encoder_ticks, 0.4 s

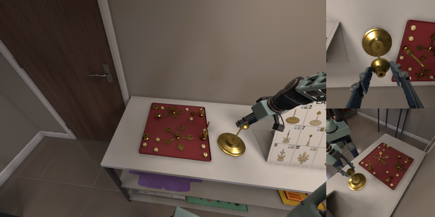R joints 33 25 26 109 7 34 -51, 551 -41 204, 28 20 -94, -58 82 0, 53. Torso joints 408. Camera -4 166 727, 66 27 -70, 38 -93 0
2429,2335,2343,3294,2122,2433,1465,53,408

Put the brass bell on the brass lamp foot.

2426,2352,2339,3302,2118,2409,1462,43,408
